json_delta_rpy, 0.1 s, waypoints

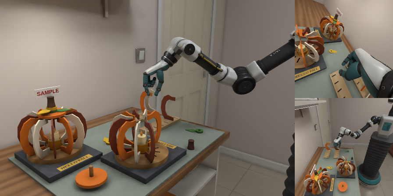R 579 -438 200, 9 13 -99, 94 -34 4, 6, tips 15 31 124, 15 62 126, 6 43 74, -10 40 66, -22 39 59. Base. Camera 929 436 422, -34 -91 -25, -94 35 1

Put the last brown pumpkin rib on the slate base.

{"arm": {"position": {"x": -37.0, "y": -56.1, "z": -5.7}, "rotation": {"roll": 0.7, "pitch": 0.0, "yaw": 18.5}, "grip": 0.07, "thumb": {"thumb_x": 0.0, "thumb_y": 0.1, "thumb_z": 0.0}, "index": {"index_x": -0.2, "index_y": 0.0, "index_z": 0.0}, "middle": {"middle_x": 0.0, "middle_y": 0.1, "middle_z": -0.4}, "ring": {"ring_x": -0.1, "ring_y": -0.1, "ring_z": 0.0}, "little": {"little_x": 0.7, "little_y": 0.3, "little_z": -0.2}}, "base": {"forward": -0.5, "left": -0.2, "turn_left": 0.0}}
